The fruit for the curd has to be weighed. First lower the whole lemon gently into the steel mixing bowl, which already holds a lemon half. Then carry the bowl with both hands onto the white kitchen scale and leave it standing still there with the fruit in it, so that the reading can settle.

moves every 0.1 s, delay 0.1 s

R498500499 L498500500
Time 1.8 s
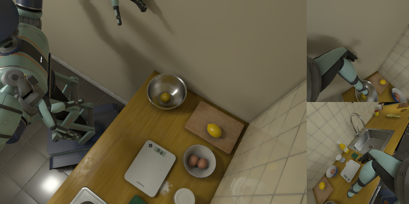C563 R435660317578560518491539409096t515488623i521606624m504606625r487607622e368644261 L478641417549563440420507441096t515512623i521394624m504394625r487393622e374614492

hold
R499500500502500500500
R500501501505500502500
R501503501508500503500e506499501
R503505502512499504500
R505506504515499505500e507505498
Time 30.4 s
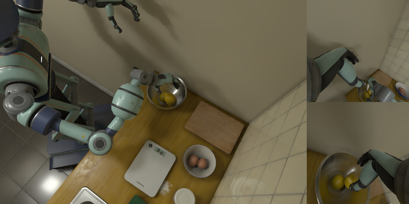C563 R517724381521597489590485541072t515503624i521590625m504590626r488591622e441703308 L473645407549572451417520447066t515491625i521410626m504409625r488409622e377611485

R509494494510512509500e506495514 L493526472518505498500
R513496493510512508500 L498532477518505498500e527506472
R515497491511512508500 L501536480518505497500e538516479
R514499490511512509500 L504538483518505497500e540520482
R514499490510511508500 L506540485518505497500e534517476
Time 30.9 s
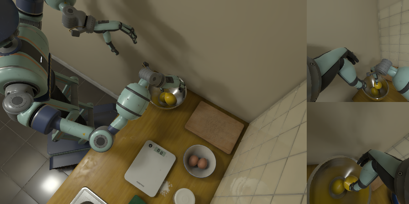C563 R522722378504600507598495518072t515503625i521590625m504590626r488591622e443701311 L471661393549583473415540466072t515496625i521410626m504410625r488409622e385610469

R513498490510511508500 L507544487518505498500e531518473
R513497490510512508500 L508544490518505498500e536526479
R513498490510512508500 L511545492518505497500e542534485
R513498491510512508500 L513546493517505497500e545543489
R514499491511512508500 L513547495518505498500e545550493
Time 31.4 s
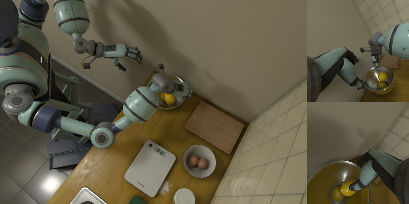C563 R530722373491596527599510496072t515503624i521590625m504590626r488591622e444700314 L476685387552585498415552491072t515497625i521410626m504410625r488409622e401620456

R513499490511512509500 L513548495518505498500e542555495
R512498490511512508500 L513545495518505497500e537556495
R511498490510511508500 L512542495518505497500e530555495
R509498491509510507500 L510537496516505497500e524552496
R507499493507509506500 L508531497513504498500e518545498
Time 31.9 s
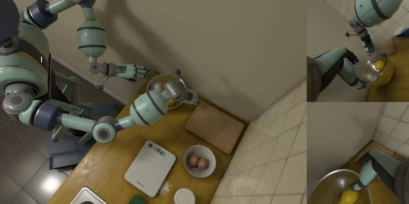C563 R538721369485586548593529478072t515503625i521590625m504590626r488591622e446696320 L484710385557579521418555517072t515497625i521410626m504410625r488409622e420645452

R504498494506506504500 L505521498509503499500e512534499
R500499497504504502500 L502512498506502499500e507523499
L499506498
hold
R496498499500500500500
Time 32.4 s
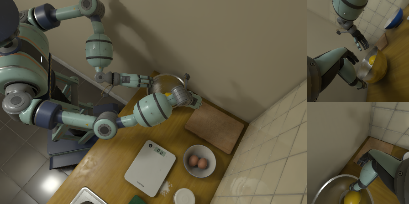C563 R542721367484580558588538472072t515503624i521590625m504590626r488591622e447694322 L487721384561573531421553530072t515497625i521410626m504410625r488409622e425659450

L499499501
hold
hold
hold
L497498499
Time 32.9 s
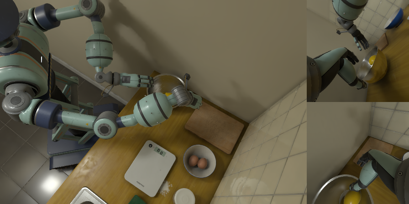C563 R542721367484580558588538472072t515503625i521590625m504590626r488591622e447693323 L487721384561574530421553530072t515497625i521410626m504410625r488409622e425659450

L497498499
hold
L498499499
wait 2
R495501501t500503500i500497500m500497500r500497500 L499501499500498499500t500499500i500503500m500503500r500504500
R495505503t500505500i500495500m500495500r500495500 L501504497500497499500t500497500i500504500m500505500r500505500e505519496
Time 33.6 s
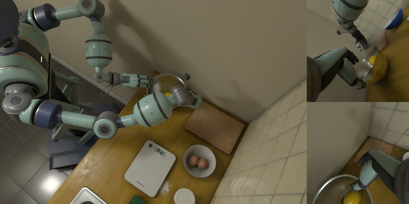C563 R542721367484580557588538472072t515503625i521590625m504590626r488591622e447693323 L487721384561574530421553530072t515497625i521410626m504410625r488409622e425659450

R494511505 L504509496500496498500i500504500m500505500r500505500e507529497
R494516508500499500500t500504500i500495500m500495500r500495500 L506514497500495498500i500504500m500505500r500505500e507535496
R493520510t500504500i500495500m500495500r500495500 L507520500500495498500t500498500i500504500m500505500r500505500e506538498
R492521511501499500500t500504500i500495500m500495500r500495500 L508524504t500497500i500504500m500505500r500505500e505540501
R493520511t500504500i500495500m500495500r500495500 L507522506500499499500i500505500m500505500r500505500e503536507
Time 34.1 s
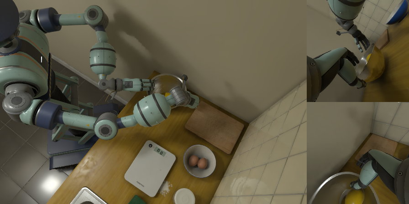C563 R540730371484580557588538472058t515510625i521582625m504582626r488583622e447698323 L490729383560572535420555523062t515493625i521416626m504418625r488417622e428671448

R493517510t500504500i500495500m500494500r500495500 L505520506t500497500i500505500m500505500r500505500e502533508
R494511506t500504500i500495500m500494500r500495500 L503514504t500497500i500505500m500505500r500505500e500526506
R495507503t500504500i500495500m500494500r500495500 L502509503t500497500i500505500m500505500r500505500e500520504
R496501501t500504500i500495500m500494500r500495500 Lt500496500i500505500m500505500r500505500
Rt500504500i500495500m500494500r500495500 L498501500t500496500i500505500m500505500r500505500
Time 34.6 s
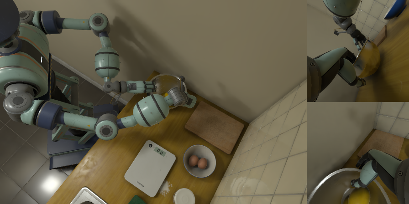C563 R539737375483580558589538473044t515516625i521575625m504573626r488576622e446703324 L494737386560572536420556522050t515489625i521424626m504425625r488425622e429685451

Rt500504500i500495500m500494500r500495500 L498499500t500496500i500506500m500505500r500505500
Rt500505500i500495500m500494500r500495500 Lt500495500i500506500m500505500r500505500
Rt500505500i500495500m500494500r500495500 Lt500495500i500506500m500505500r500505500
Rt500505500i500495500m500494500r500495500 Lt500494500i500506500m500505500r500505500
Rt500505500i500495500m500494500r500495500 Lt500494500i500506500m500505500r500505500
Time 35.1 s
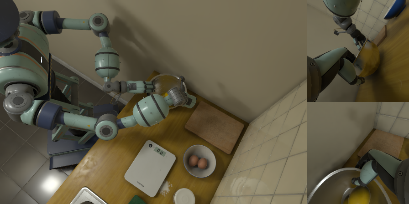C563 R539737375483580558589538473029t515522625i521567625m504564626r488568622e446703324 L494737386560572535420556523035t515482625i521432626m504433625r488433622e429685451

Rt500505500i500495500m500494500r500495500 Lt500493500i500506500m500505500r500505500
Rt500505500i500494500m500498499r500495500 Lt500493500i500506500m500505500r500505500
Rt500505500i500494500r500495500 Lt500493500i500506500m500505500r500505500
Rt500506500i500498500r500495500 Lt500493500i500506500m500505500r500505500
Rt499506500i500500499r500495500 Lt499493500i500506500m500505500r500505500
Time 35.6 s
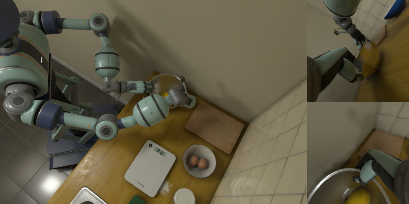C563 R539737375483580558589538473016t516529625i521560626m504560625r488560622e446703324 L494737386560572535420556523017t516473625i521441626m504441626r488440622e429685451

Rt499506500r500495500 Lt499493500i500507500m500505500r500505500
Rt500506500i500501500r500494500 Lt500493500m500505500r500500499
Rt500502499r500499500 Lt500496499i500503499m500501500r500502499
Rt501512496i500494499m501497499 Lt501485495i499509496m500502498r500503499
Rt503522491i499488496m501494498 Lt503474490i499516493m500504497r500502499
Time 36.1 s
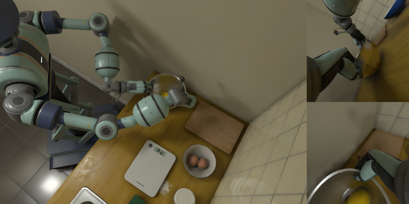C563 R539737375483580558589538473012t514534625i521561626m504560625r488554622e446703324 L494737386560572535420556522009t515470626i521446627m504447626r487442622e429685451

R497497499t504530487i499484494m501492497 L497497498t504466485i499517491m500507496r500504499e500508500
R497494498 L496494497i499515492m500505497e499509502
R496490497t505529487i499485494m500493497r500499500 L496490496t504468486i499511493r501504499e500507502
R496483494500500499500 L497484496t504472488m501507496r501507497e500503500
R493487489t505527488i499484493m500492496 L495487493500501500500i503512495m501508496e499512503
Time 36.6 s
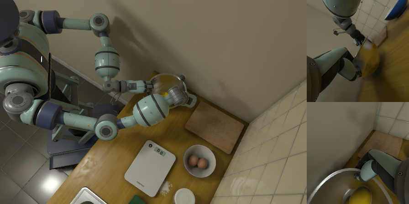C563 R539735374483580557589538473007t514537624i521559625m504558625r488555622e446702323 L494735385560572535420556523000t514463623i517451624m504447624r487442622e429686452

R494478485500502499500 L496479491500502499500e499509503
R491483478500505500500 L494485488500504499500e499512501
R489487472501507500500 L493487484500506499500i496508496m500508496r501507497e499513500
R488489466501509500500 L492489480500509499500e499513500
R486493460500510500500 L492492478500511499500e498516501
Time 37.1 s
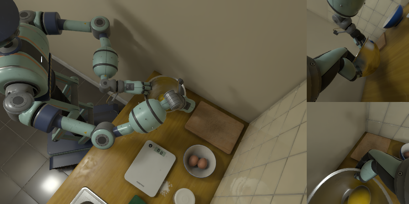C563 R536728363489580559586537466007t514537624i521559625m504558625r488554622e444702314 L492727378562572531422555529000t515464624i524453624m504447624r488442622e428690452

R484496456500511500500 L493495477500512499500e497520502
R483497454500513500500 L493497476499513499500e497519501
R482499454500514500500t505523490i500484494m500493497 L493500476499513499500e497519500
R481498454501513500500t505525489m500492496 L494498475500513499500e497516498
R481499453501513500500t505526488i499483493 L494497475500513499500e498510497
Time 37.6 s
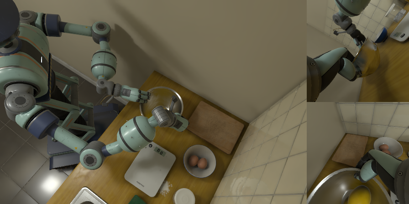C563 R528726340503580559576537446006t514538624i522560625m504558625r488554622e434707295 L489726364568572515431555546000t514464623i522452624m504447624r488442622e427699452

R480499454500513501500 L495498475499513499500t505473488m501509495
R480499455500513501500 L495499474499513499500
R480499455500513500500 L496498473499514500500
R479499455500513500500t505523491i499484494m501493497 L497498473500514500500
R479499456500513500500t505525489i499482493m501492496 L497498473500513499500e501495491
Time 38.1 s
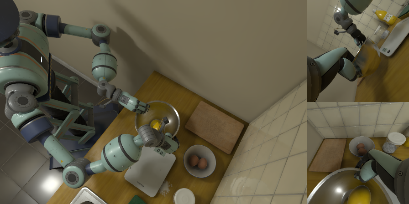C563 R519726315518580557560537429006t514538623i521560625m503558625r488554622e421707278 L487726349569572497445555563000t514464623i522452624m505447624r488441622e427701449

R479499458500513501500 L497498473499513499500
R478499458500514501500 L498498472499513500500
R478500459500513500500i497483493e483491486 L499498472499513500500
R477500458500513500500t504518493i497487495m501494497e482489486 L499498471499513499500e498503485
R476500458501513501500t504519492i498491497m501494497e483488488 L499498471499513499500e497507483
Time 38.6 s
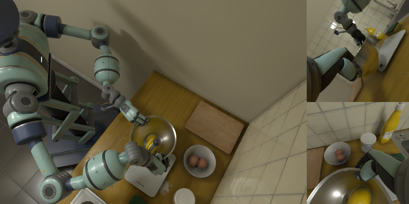C563 R509726292532580550540537416004t513539623i522556624m503559625r488554622e405702265 L486726333566572480462555574000t514464623i522452624m505447624r488441622e427698443

R476501460501513501500t504518493i498492497 L499499471499513500500t506473489i498507497m500510494
R478501463500512501500t504519492i498491496 L500499473499512499500
R479503467500510501500t505522491i498489496m502492496 L500500475499511499500
R482505473500508500500t505520492i498490496 L500502480499509499500
R485507478500507500500t505521491i499489496 L499504485499506499500
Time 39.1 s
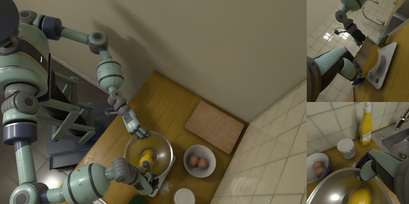C563 R499727273542580543521537410005t513539623i522557625m503560626r488555622e390688256 L486727318560572465480555581000t515464624i520451624m505447624r488441622e426697434

R489508485500504501500t504518493i499490497 L499507490499504499500e495509487
R492508490500502501500t505521491i499489496m500491495 L498508494e496513488
R494508494t505524489i498488495m500490495 L498507497e496512492
R495507497t505526488i498487495 L498506500499500500500e497510495
R496504498t505523490i498489495m501491495 L498504501m500511494r501509496e498506496
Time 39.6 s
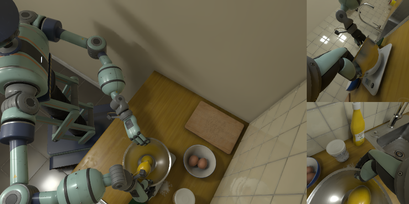C563 R496732267545580540515537408005t513539624i522556624m503560626r488555622e385681255 L486731313558572462485555582000t514464624i520451624m505447624r488441622e424699428

R496505499t505525488i498489495m501491495 L499504501
R497505498500500501500t506526488i498488495
hold
hold
Lt507474489i500507497m501511493
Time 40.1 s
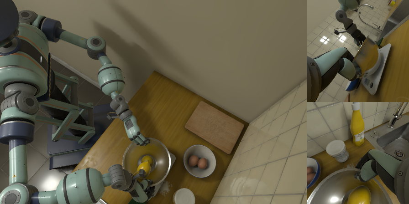C563 R496731267545580540515537408005t513538624i521556624m503559626r488555622e385681255 L486732313558572462486555582000t514464623i520451624m504447624r488441622e424700428

Rt505520492i499491497m501493497 L500503501499499500500t505480493i500505498m501509495r500506497
R496504499500500500500t502507498i500497499m500498499 L500502501499498499500t502493498i500502499m501503498r500502499
R496503499500500499500t500499500i500501500m500501500 L500501500500498498500t500501500i500499500m501500500r501500500
Rr500501500 L499501500r501500500
R497501499i500502500r500502500 Lt500501500i500499500m500499500r500499500
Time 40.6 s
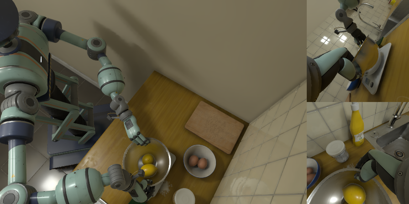C563 R496731267547579539515536408007t512536624i522556624m503560626r488555622e385680254 L486732313560571463486555582003t514465624i520450624m504446624r488440622e424702428

Rt500500499i500503501m500501500 L498500500i500499500
R497500499t500498500i500506501m500503500r500504500 Lt501502500i500497500m499497500r500497500
Rt501492499i500512501m500507499r500508500 Lt501507500i500490501m499491500r500495499
R496498499t502488500i500517501m501509499r500513500 L497499500t502512500i500485501m500488500r500491499
R495494498t503486500i499516501m501510500r500510500 L496496501t501515500i501484501m501487500r500491499
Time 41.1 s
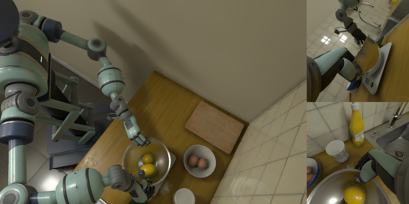C563 R495732267546580539515537408019t513531624i522564624m503565625r488561622e385680254 L486732313560571463485556582014t514470624i520444624m503440625r488435622e423702428

R494490496500500500500t502488501i499512501m501510500r500512500 L495492502500500501500t501515500i501485501m501488501r500490500
R491484494500499501500t501489500i500510500m500510500r500513500 L492487503i501487500m500489500r500490500
R488477492t500490500i500510500m500511500r500514500 L489482503500501501500t500508500i500488500m500489500r499489500
R484471489t500489500i500511500m500511500r500512500 L487476506t500508500i500488500m500489500r499489500
R481468486500500501500t500490500i500510500m500510500r500511500 L484473511t500510500i500488500m500489500r500489500
